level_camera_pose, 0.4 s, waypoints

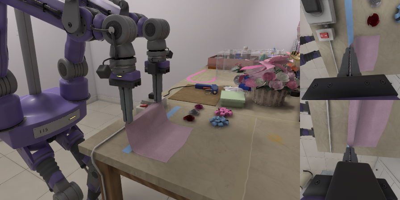R -73 227 477, 0 100 0, 86 0 -51, 2. L 21 226 633, 0 100 0, 86 0 -51, 2. Camera 1068, -1 34 94, 100 4 0
R482557369500600500586500449002 L505556408500600500586500449002

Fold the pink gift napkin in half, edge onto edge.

R488559365500600500586500449000 L512559404500600500586500449000
